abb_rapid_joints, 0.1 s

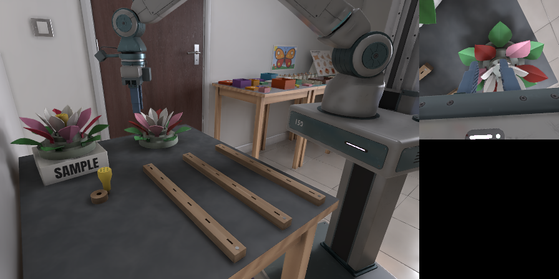R joints 19 49 -5 74 4 58 -8, 640 -231 902, -1 0 -100, -28 -96 1, 33. Torso joints 513. Base. Camera 700 497 1080, -35 -86 -37, -93 36 2
MoveAbsJ [18.7,49.3,-4.9,73.6,3.8,57.9,-8.0], vmax, fine, tool0;
g_MoveTo 32.6;
Set_torso [513.2];
Set_base [0.0,0.0,0.0];

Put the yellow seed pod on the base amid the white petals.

MoveAbsJ [16.8,48.5,-5.2,73.2,4.0,59.1,-5.3], vmax, fine, tool0;
